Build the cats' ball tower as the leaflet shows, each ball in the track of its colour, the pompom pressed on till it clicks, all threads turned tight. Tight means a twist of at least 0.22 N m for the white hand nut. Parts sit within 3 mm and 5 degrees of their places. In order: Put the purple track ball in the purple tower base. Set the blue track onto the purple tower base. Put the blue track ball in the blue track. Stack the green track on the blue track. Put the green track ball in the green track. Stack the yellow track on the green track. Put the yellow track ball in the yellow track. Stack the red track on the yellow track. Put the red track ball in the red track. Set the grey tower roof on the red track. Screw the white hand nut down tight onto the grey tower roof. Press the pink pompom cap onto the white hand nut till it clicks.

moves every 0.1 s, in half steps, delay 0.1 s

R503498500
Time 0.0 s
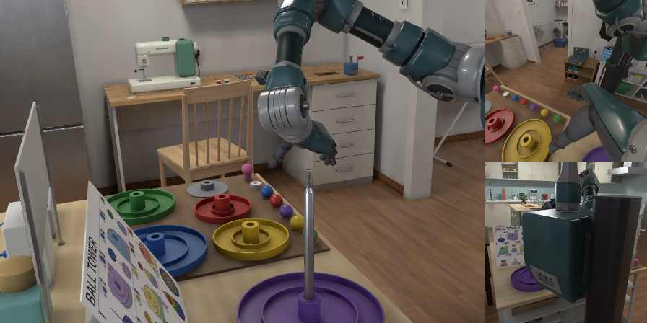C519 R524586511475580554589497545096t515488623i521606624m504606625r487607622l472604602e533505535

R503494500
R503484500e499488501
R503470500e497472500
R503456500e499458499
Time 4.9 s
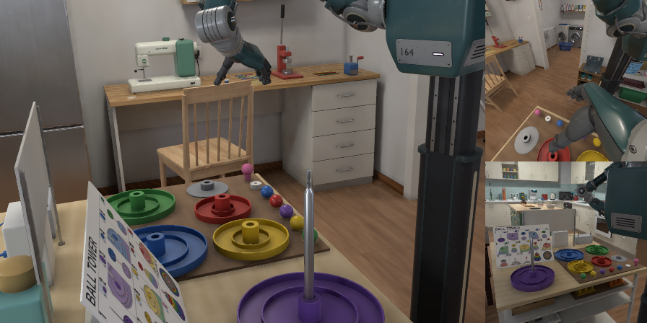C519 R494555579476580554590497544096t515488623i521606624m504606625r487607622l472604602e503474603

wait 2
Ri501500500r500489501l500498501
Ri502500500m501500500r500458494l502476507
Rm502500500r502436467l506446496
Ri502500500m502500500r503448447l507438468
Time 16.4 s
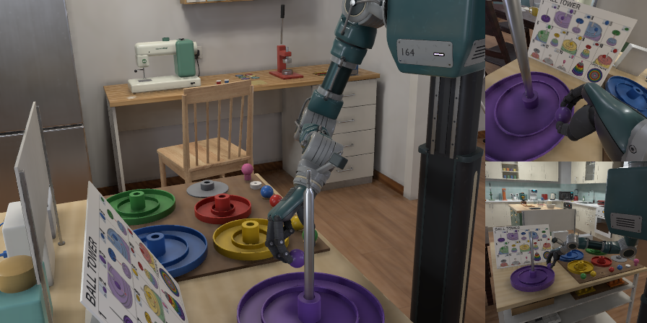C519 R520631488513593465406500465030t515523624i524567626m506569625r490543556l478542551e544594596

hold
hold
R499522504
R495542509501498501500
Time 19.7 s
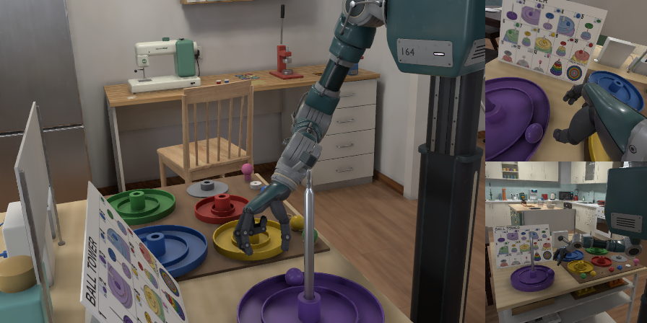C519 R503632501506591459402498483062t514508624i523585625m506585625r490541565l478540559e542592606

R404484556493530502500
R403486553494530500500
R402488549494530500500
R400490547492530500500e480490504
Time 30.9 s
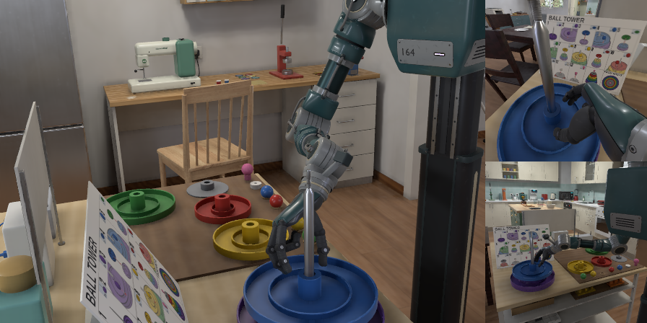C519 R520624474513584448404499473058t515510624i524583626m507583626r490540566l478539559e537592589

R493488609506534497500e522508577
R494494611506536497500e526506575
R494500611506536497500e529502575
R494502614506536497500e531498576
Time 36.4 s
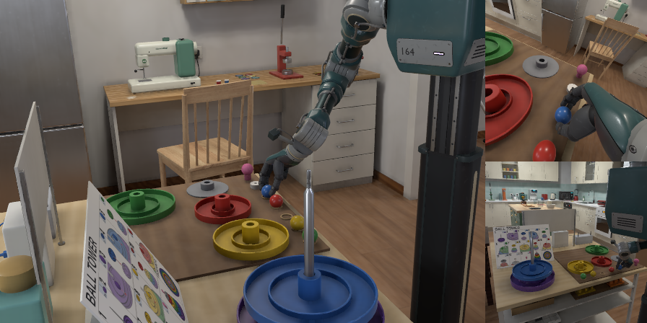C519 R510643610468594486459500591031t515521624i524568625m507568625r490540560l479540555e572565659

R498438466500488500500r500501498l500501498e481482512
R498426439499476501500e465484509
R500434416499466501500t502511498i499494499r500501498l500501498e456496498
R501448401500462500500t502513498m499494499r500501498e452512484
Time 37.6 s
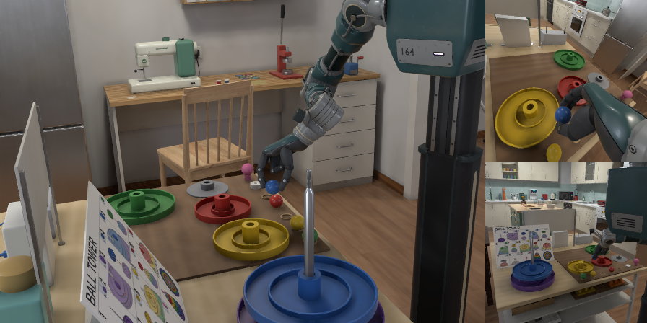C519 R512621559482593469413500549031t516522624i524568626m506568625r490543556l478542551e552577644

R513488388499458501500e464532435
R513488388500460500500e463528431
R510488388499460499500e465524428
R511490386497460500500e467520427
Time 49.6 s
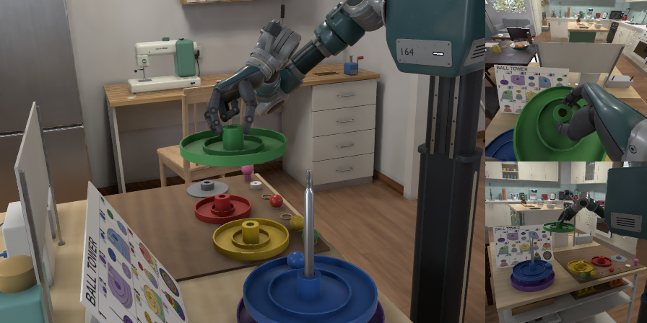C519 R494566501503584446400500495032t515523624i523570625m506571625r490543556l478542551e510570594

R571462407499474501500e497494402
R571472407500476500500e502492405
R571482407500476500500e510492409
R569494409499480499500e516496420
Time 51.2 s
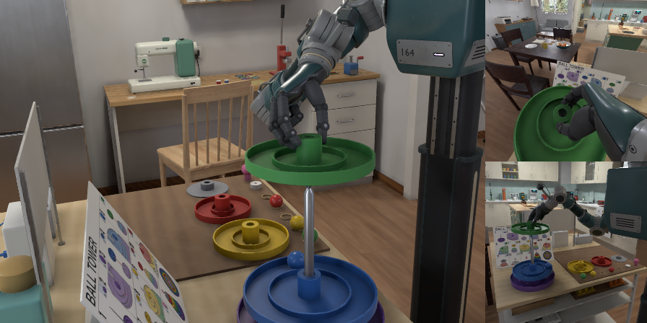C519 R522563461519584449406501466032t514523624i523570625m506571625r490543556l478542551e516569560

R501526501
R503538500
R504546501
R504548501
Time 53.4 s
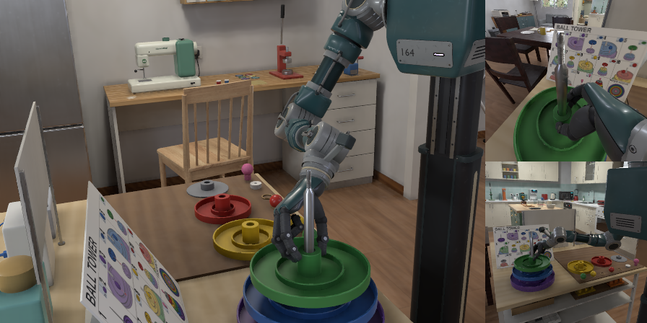C519 R523616463519584449406500466036t516522624i524573626m506573626r490543556l478542551e531587578

Rt500497500i499501500m500501500
Rt500494500i499505500m500505500r500499501l500499501
Rt499492500i500509499m500509499r500499502l501497503
Ri500507499m500506499r500498506l500499504
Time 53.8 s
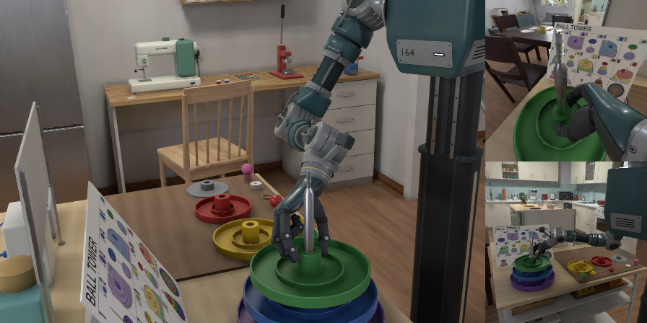C519 R523616463519584449406501466046t516516624i523578626m506578626r490543557l478541552e531587578

Ri501503500m500503500r500499504l501498504
Rt500499500r500498507l501499505
Ri500499500r500499505l501499504
R502496504t500498500i500502500m500502500l500500504
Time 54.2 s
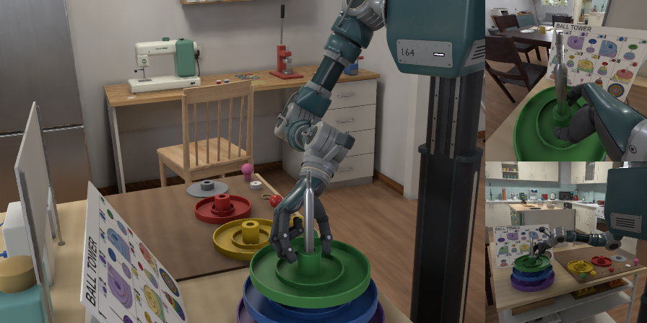C519 R523616463519584449406501466053t515513624i524581626m506581626r490540564l479539557e531587578

R497482533501502501500t500497500m500503500r500500502l500500502
R492468568504502501500e477490555
R498468598506502503500i500501500e474488579
R508480610507500504500e480488590
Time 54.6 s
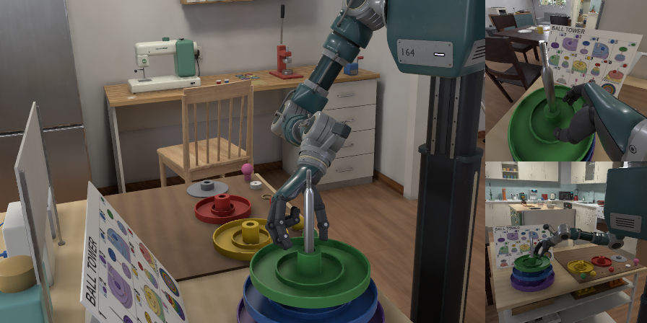C519 R521611475518585451406500467058t515510624i524583626m506584625r490540566l479539559e527586588

R518498614510500504500e491490597
R521510614510502504500e499486599
R524524611509502502500e505482602
R524534611509502502500
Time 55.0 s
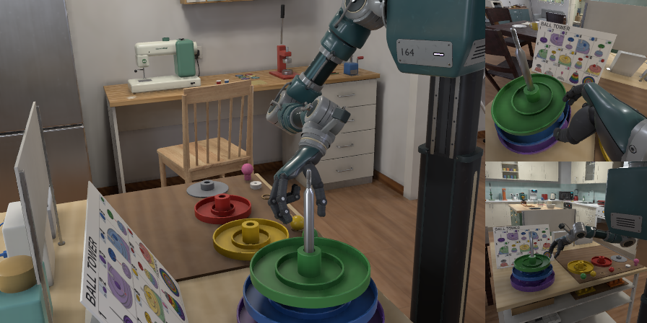C519 R525612498515588456405500468058t515510624i524583626m506584625r490540566l479539559e527583608

R525540609510500501500
R524540608509502502500
R523542605509502502500e512456594
R525546604509502502500e510450587
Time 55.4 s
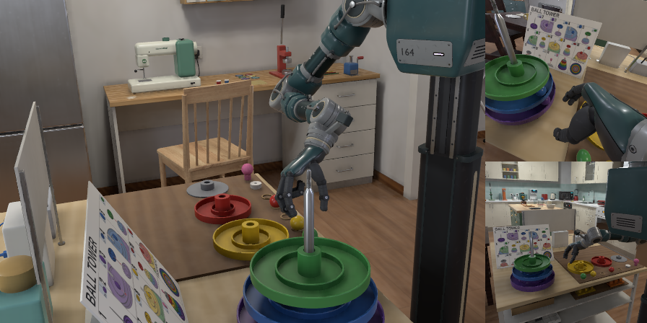C519 R529620521513591461405500469058t515510624i524583626m506584625r490540566l479539559e530577628

R523548594509502502500e509452573
R521548578509502502500
R516548557
R510546536504500501500
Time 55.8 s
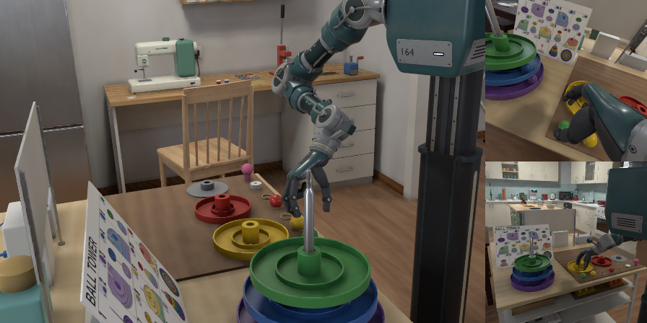C519 R533630538511593465405500470058t515510624i524583626m506584625r490540566l479539559e533569640

R505528518
R503510506
hold
hold
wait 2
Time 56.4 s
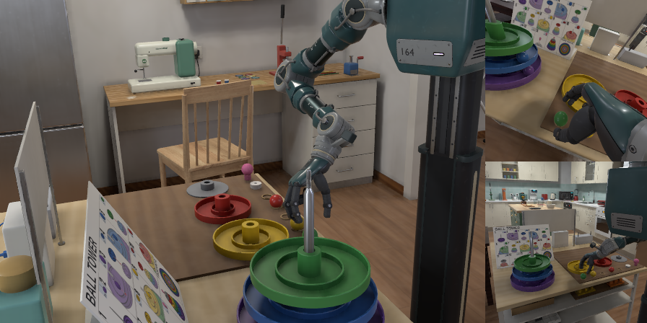C519 R533633540511594466405500470058t515510624i524583626m506584625r490540566l479539559e534569642

R501500496
hold
hold
hold
R496524502t500505500i500495500m500495500
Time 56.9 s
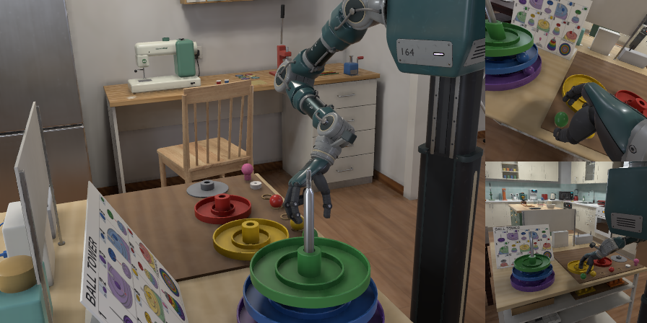C519 R533633540511594466405500470058t515510624i524583626m506584625r490540566l479539559e534569641

R492548503499498499500
R494554503t500505500i500495500m500495500
R499542501t500504500i500495500m500495500
R501524499t500504500i500495500m500495500
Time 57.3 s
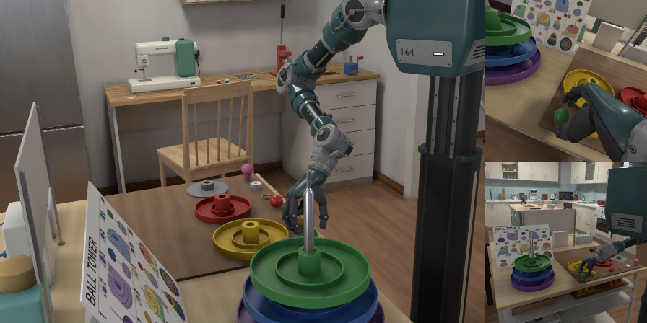C519 R532642540512593466405501469047t515515624i524578626m506578626r490540566l479539559e536571641

Rt500504500i500495500m500495500
Rt500504500i500494500m500495500
Rt500504500i500494500m500495500
Rt500504500i500494500m500495500
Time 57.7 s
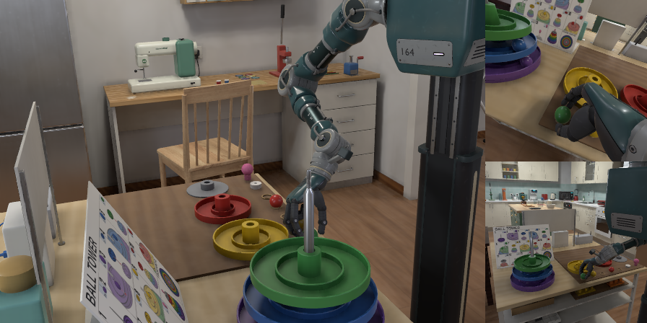C519 R532644540512593466405501469036t515520624i524571626m506571626r490540566l479539559e536571641

Rt500504500i500494500m500495500
Rt500501500i500499500m500497500
Rt500505499i499497499m500498499
Rt501511498i499495499m500496498r500500497l501501498
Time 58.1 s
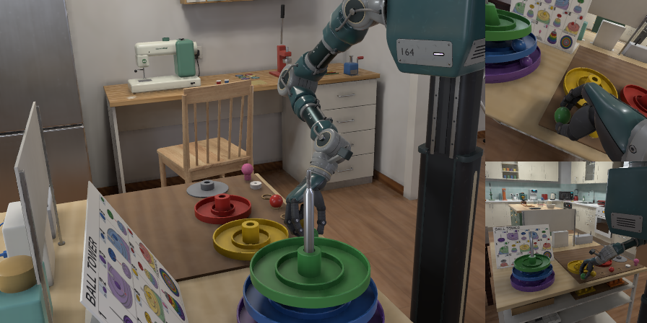C519 R532644540512593466405500469032t515521625i524568626m506569626r490540566l479539559e536571641

Rt501515497i499493498m500494497
Ri499493498r500500497l501500497
Rt501515497i499491498m500492498r500500497l500500498
Rr500500497l500500498
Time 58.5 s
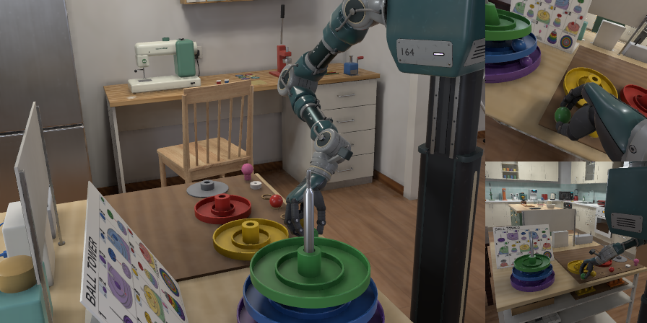C519 R532644540512593466405501469030t515523624i524567625m506568625r490540562l479539556e536571641

Ri499492498r500500497l500500498
Rr500500497l501501498
hold
Rr500501497l500501498
R501502501
hold
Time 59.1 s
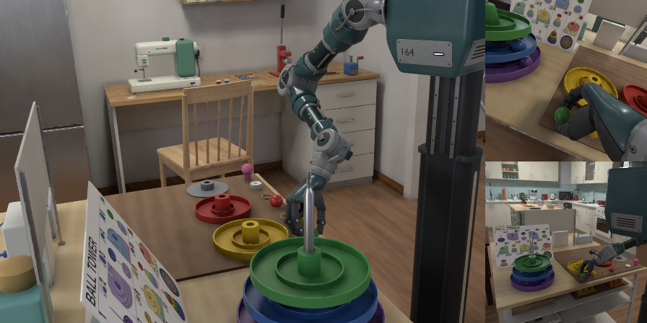C519 R532644540512593466405501469030t515522624i524567625m506568625r490540559l479540553e536571641

Rr499501499l500501498
hold
hold
R501468487r500502499e486494495
R497436470e477494487
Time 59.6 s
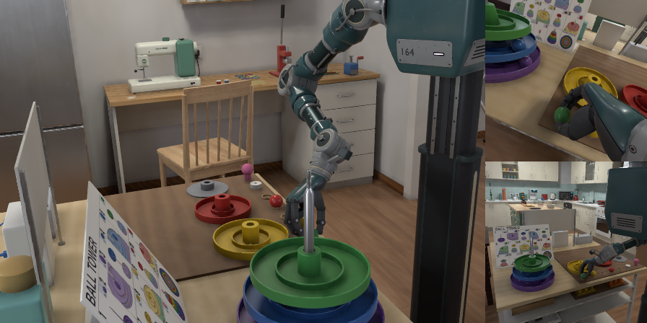C519 R532644540512593466405500469030t515522624i524567625m506568625r490542557l478542551e536571641

R489418444499500501500e473506470
R485424427499498501500e475520450
R483430414
R483436409
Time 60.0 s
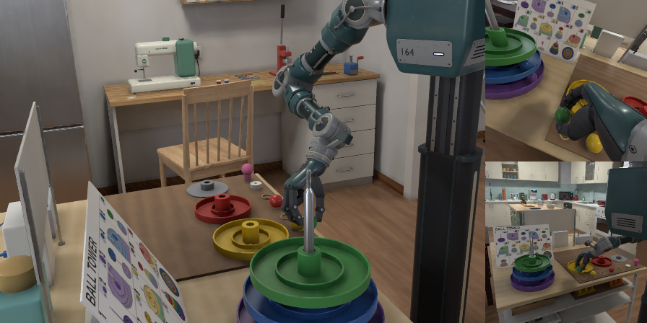C519 R530630531511593465405500469030t515522625i524567625m506568625r490543556l478542551e532573635

R483440406500498500500
R481442405
R481446405499498501500e477522401
R483448403499498501500
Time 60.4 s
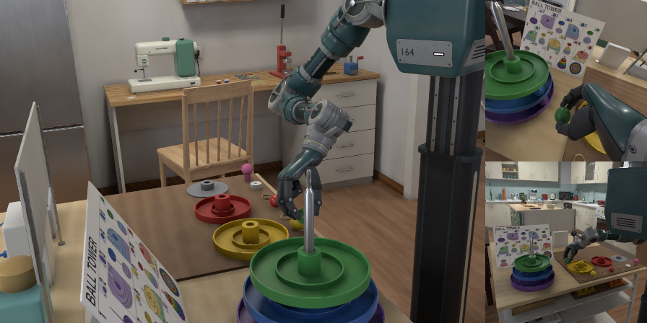C519 R525616509512593465405501468030t515522625i524567625m506568625r490543556l478542551e527582612

R483456406
R486464409
R486488420
R490512434499498501500
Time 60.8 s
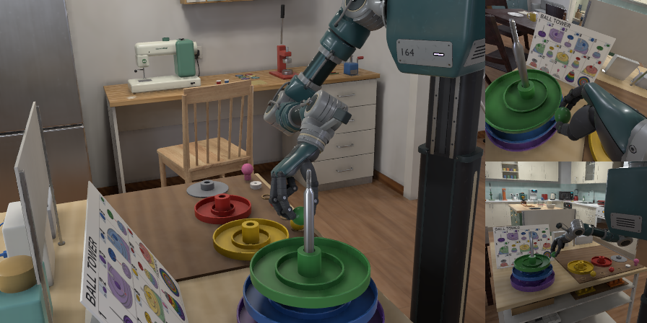C519 R521609490513593465406500467030t515522625i524567625m506568625r490543556l478542551e525584592

R495534463
R499542486e507504498
R503542500e506504508
R501532501e505502507
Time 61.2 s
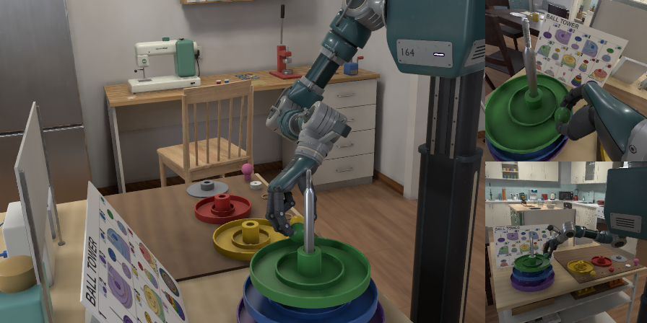C519 R520615483513593465406500466030t515522625i524567625m506568625r490543556l478542551e526585589

hold
R503508503
R503504503
hold
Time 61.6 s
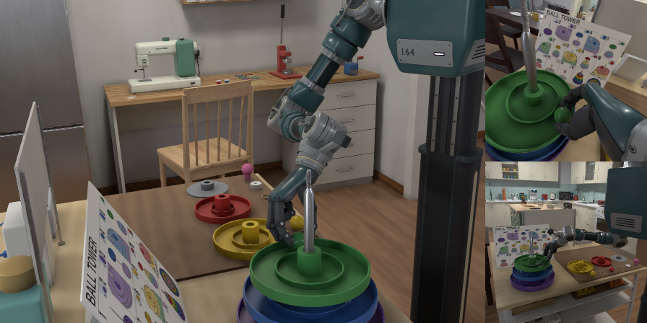C519 R520618483512593465406500466030t516522625i524567625m506568625r490543556l478542551e527585590

Rt499512498i499494499m500495499
Rt500504499i500498499m500498499
R502504504t500499500i500501500m500501500
Ri500501500m500501500
Rt499498500i500502500m500502500
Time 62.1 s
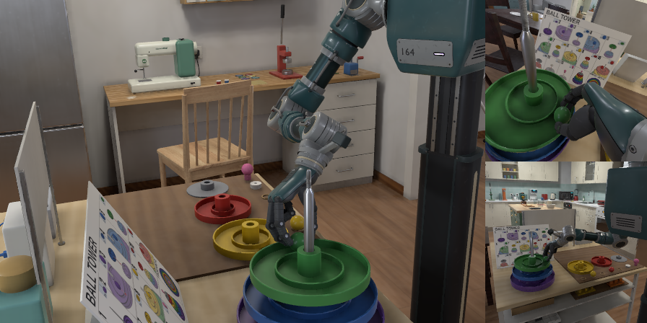C519 R519619483512593465406500466033t517521625i524569626m506569626r490543556l478542551e527585590

Rt499498500i500502500m500503500
Rt499495500i499506500m500506500r500499501l500499501
Rt499496500i499506500r500500503
Rr500499505l501498505
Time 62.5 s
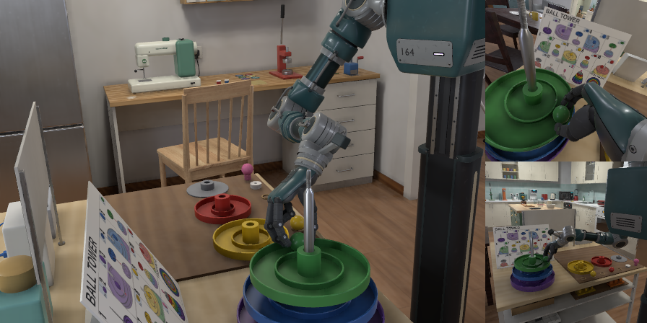C519 R519619483512593465406500466041t517518625i524574626m507574626r490543557l478541551e527585590

Rt498498500i500501500r500497505l500499504
Rt497498500r500498506l500499503
Rr500500503l501498503
Rr500501503l501499503
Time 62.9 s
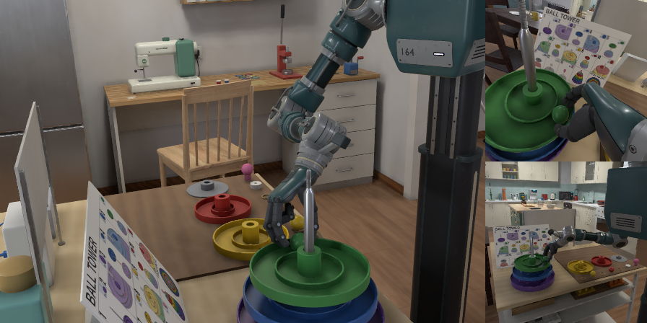C519 R519619483512593465406500466043t517517625i524575626m507575626r490540563l478540555e527585590

R502496504500502500500t497496500i500503500m500503500r500500502
R494478527500508500500t496489499i500508500m500508500
R484462553497514500500t496486499i500510500m500510500r500499501l500500501
R473472581494522500500t497488499l500500501
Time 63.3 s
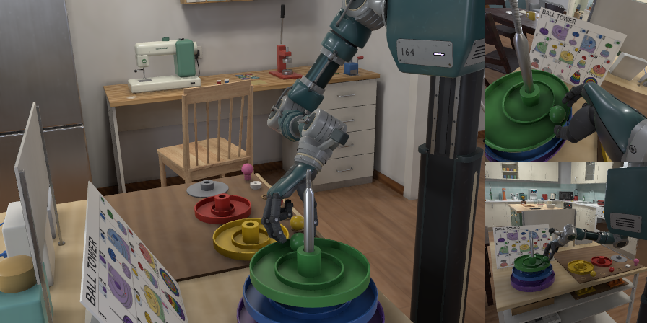C519 R518616486511593464405500470053t515512624i524580626m507580626r490541565l479539558e527585591

R466496596490530499500t501498500e504490590
R464516605491532498500t502503501e510486599
R464524605493532499500e516482598
R465528604493534499500e519480595
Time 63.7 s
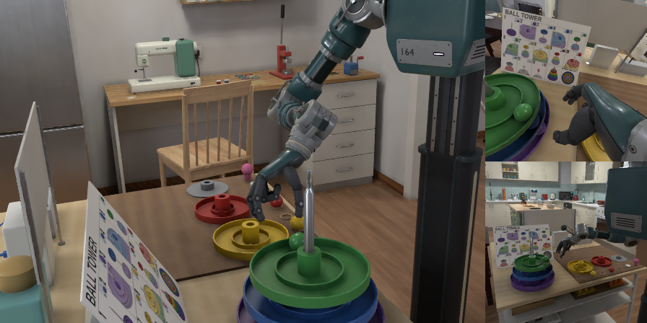C519 R511616506504590457401499490064t514506624i524585626m507585626r490540566l479539559e527583609

R465528604492534500500e519472593
R464526602492532500500t500501500
R464524602493532499500
R468526595493530499500
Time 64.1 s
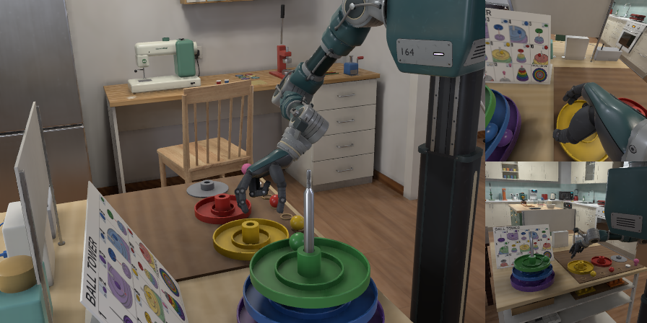C519 R502621530492587452401499516062t515508625i524585626m507586626r490540566l479539559e533576631

R473530581493526499500e516466557
R482538559496520499500e512478538
R489538536497512500500e509490519
R497526516
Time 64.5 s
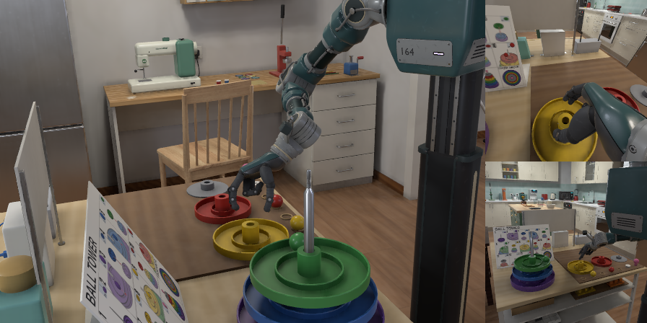C519 R497627543485586450404501529062t515508625i524585626m507586626r490540566l479539559e535572639

hold
hold
R503500500
R503504500t500501500i500498500m500497500
R503526500t500503500i500496500m500495500
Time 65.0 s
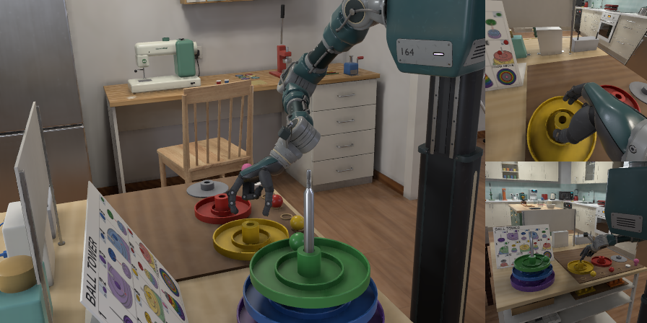C519 R497629544485585450405500530062t515508625i524585626m507585626r490540566l479539559e536572640

R503546500i500496500m500495500
R503552500t500504500i500495500m500495500
R503542500t500503500i500495500m500494500
R503524500t500504500i500495500m500494500
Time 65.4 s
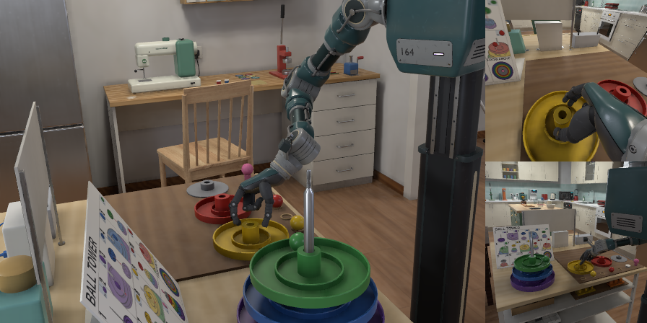C519 R497639544485585450405500530051t515512625i524579626m507578626r490540566l479539559e539576638

R503508500501502501500t500504500i500495500m500494500
Rt500504500i500494500m500494500
R501498499500500500500t500504500i500494500m500494500
Rt500504500i500494500m500494500
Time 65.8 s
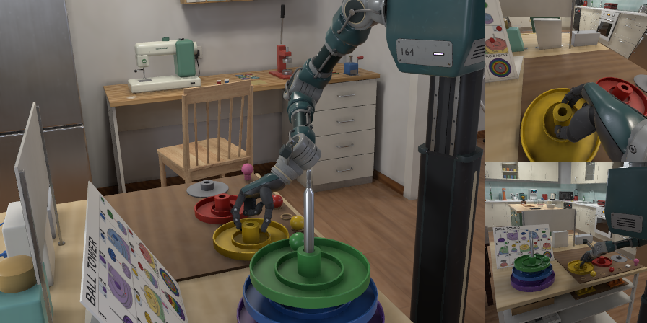C519 R497640544484586451405500531042t515516625i524573626m506572626r490540566l479539559e540576638

Rt500505500i500494500m500500499
Rt500505500i500494500
Rt500505499i500497499m500496499
Rt501516497i499492498m500490498r500500498l500501499
Rt502526493i498487496m499485496r500500497l501500497
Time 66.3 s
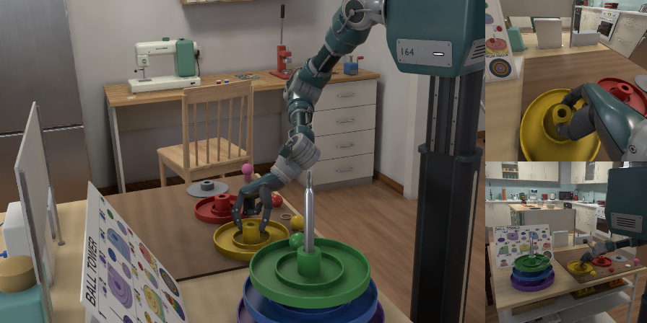C519 R497640544484585451405500530035t515519625i524569626m506570625r490540566l479539559e540576638

Rt503529491i498485495m499486495l501501497
Rt503530491i498484495m499485494r500500497
Rr500500497l501501498
Rl500500498
R503494500r500500497l500500498
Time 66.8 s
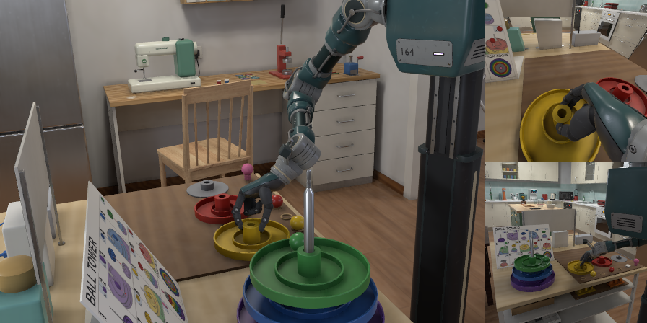C519 R497640544484586451405500530032t514521624i524568625m506568625r490540562l479540556e540576638

R504466496500498500500e483484506
R505434488500496500500m499484494r500501497l500501498e474476508
R507410471500490500500e466476502
R511402456500484500500e464482492
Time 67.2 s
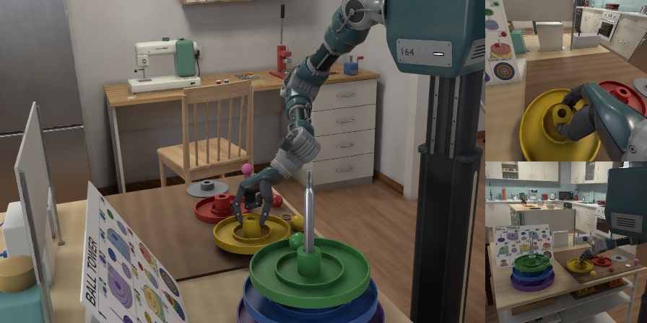C519 R497632542485586450404500529032t514521624i524568625m506568625r490541558l479540553e536573639

R511400443500482503500t504530491r499501498l500501499e462490479
R515404436500482503500e464500465
R516408431500482500500e465508455
R518408430500480500500r500502499l500501499e466510445
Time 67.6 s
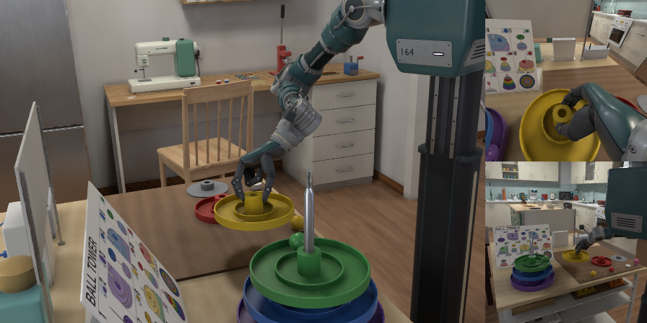C519 R500612530491586449401500517032t515521625i524568625m506568625r490542556l478541552e529573631

R518408430500480500500e464510438
R519408431499482501500e463508431
R519408434499482501500e461504424
R518406435500482503500e461500418
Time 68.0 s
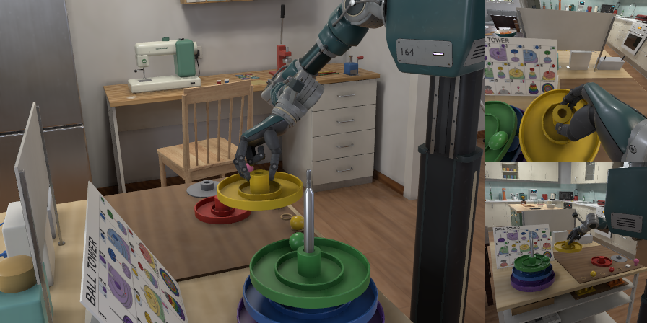C519 R503596517497586448400500505032t515521625i524568625m506567625r490543556l478542551e523575621

R519406434500480500500e462494411
R519408434500482500500e463488407
R521410432500482500500
R523412429499482501500
